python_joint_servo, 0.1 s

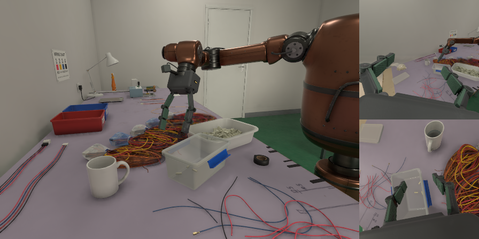R joints -11 82 18 101 -97 66 12, 508 -544 165, 49 4 -87, -8 -99 -9, 85. L joints 39 49 -4 107 -67 56 -58, 552 104 475, 31 -95 -7, -89 -27 -38, 138. Torso joints 392. Camera 1030 -198 373, -81 -50 -29, -52 85 -1
right.servo_j([-0.186, 1.428, 0.311, 1.769, -1.699, 1.144, 0.210])
right.gripper.move(0.085)
left.servo_j([0.688, 0.861, -0.064, 1.866, -1.175, 0.976, -1.005])
left.gripper.move(0.138)
torso.move(0.392)

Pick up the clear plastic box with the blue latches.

right.servo_j([-0.066, 1.472, 0.173, 1.723, -1.695, 1.195, 0.288])
left.servo_j([0.688, 0.860, -0.064, 1.867, -1.173, 0.977, -1.005])
